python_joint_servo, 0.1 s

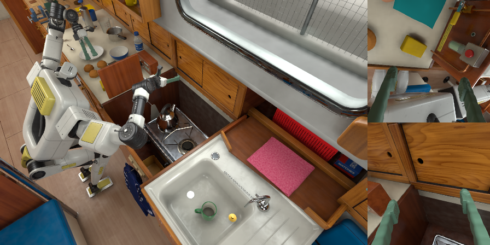R joints -11 121 75 115 -39 -13 121, 774 -254 390, 82 41 -41, 45 -89 0, 124. L joints 170 44 -61 113 -84 55 -160, 438 140 482, -5 -57 -82, 23 -80 55, 124. Torso joints 140. Camera 189 -1240 1337, 35 51 -79, 79 -61 -4
right.servo_j([-0.199, 2.108, 1.302, 2.013, -0.681, -0.219, 2.112])
right.gripper.move(0.124)
left.servo_j([2.959, 0.772, -1.064, 1.977, -1.465, 0.952, -2.796])
left.gripper.move(0.124)
torso.move(0.140)

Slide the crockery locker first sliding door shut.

finish()
